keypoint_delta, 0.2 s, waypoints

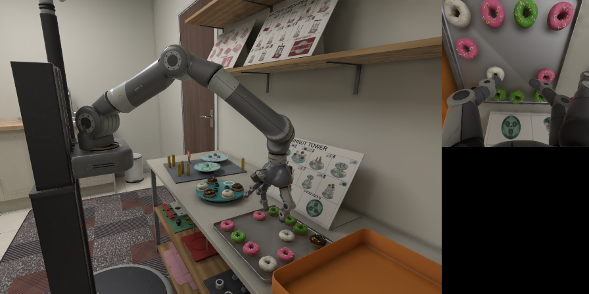R 182 401 717, -1 100 0, -47 0 88, 57, tips 0 -41 175, 30 124 157, 0 39 178, -30 124 158. Base. Camera 1246, 0 24 97, 100 0 0

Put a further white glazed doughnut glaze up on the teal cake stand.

R535519457506500501502501499t500500500i500500500m500500500r500501500 B500500500
